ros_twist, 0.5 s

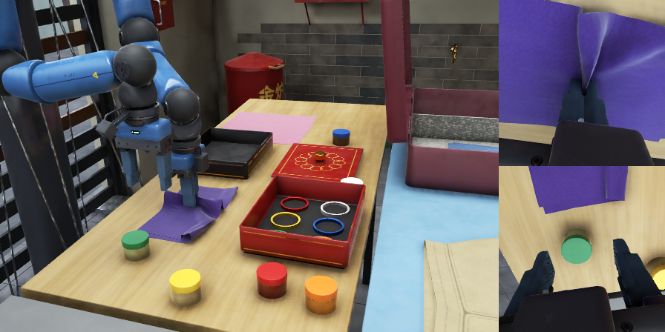R 372 -234 142, -1 0 -100, 100 -1 -1, 63. L 381 -85 29, 0 0 -100, -3 -100 0, 3. Base. Camera 838 -968 526, -31 87 -39, 95 32 -4

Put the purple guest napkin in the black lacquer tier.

right_twist: {linear: {x: 0.000, y: 0.000, z: 0.000}, angular: {x: 0.00, y: 0.00, z: 0.00}}
right_gripper: {position: 0.063}
left_twist: {linear: {x: 0.001, y: 0.004, z: 0.189}, angular: {x: 0.01, y: 0.01, z: 0.01}}
left_gripper: {position: 0.000}
cmd_vel: {linear: {x: 0.000, y: 0.000}, angular: {z: 0.000}}
